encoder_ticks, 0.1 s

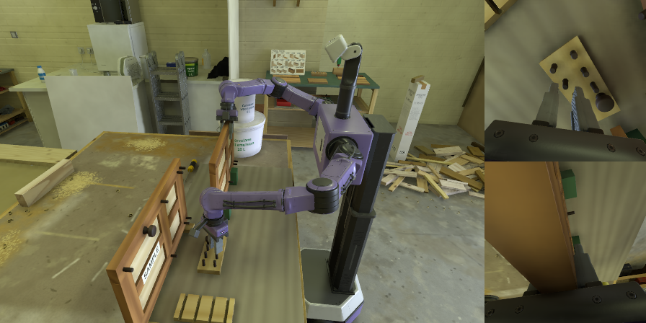R joints 112 19 83 72 95 94 114, 554 13 284, 0 38 -92, -100 0 0, 28. L joints 108 69 63 78 69 97 22, 524 504 91, 0 0 -100, 71 -71 0, 23. Torso joints 787. Base. Camera 358 1207 866, 9 -86 -51, -99 -10 0
3326,2265,2989,2866,3132,3123,3342,28,3272,2839,2762,2931,2829,3154,2294,23,787,0,0,2048

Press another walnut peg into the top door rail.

3310,2267,2989,2867,3133,3108,3342,18,3222,2826,2761,2915,2857,3091,2317,23,786,0,0,2048
